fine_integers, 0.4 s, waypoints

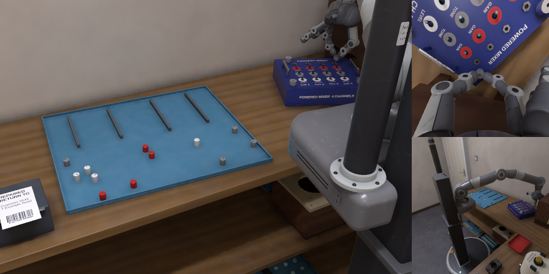R 734 -336 904, 0 0 -100, 92 39 0, 9, tips 0 -17 175, 30 124 157, 0 15 178, -30 125 157. Base. Camera -567 599 1549, 79 -28 -55, -33 -94 0
73411,-33584,90393,-17406,-26136,0,889,0,-1684,17524,3034,12448,15703,0,1535,17798,-3034,12465,15700,0,0,0

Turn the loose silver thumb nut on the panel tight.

73376,-33558,90179,-23256,-21091,-12,0,0,-1282,17424,3034,11427,16485,0,750,17502,-3034,11919,16198,-4,0,1
